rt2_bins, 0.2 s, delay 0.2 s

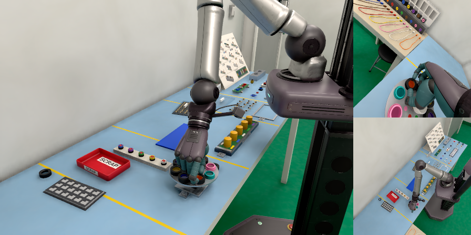R 343 331 59, -5 5 -100, 19 98 4, 17, tips 16 24 107, 18 68 108, 6 45 63, -10 43 56, -22 42 51. Base. Camera 278 955 517, 18 -90 -41, -98 -19 0

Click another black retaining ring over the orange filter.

0 127 128 127 128 128 128 248 128 128 128 128 128 128 128 128 128 128 128 128 128 128 128 128 128 128
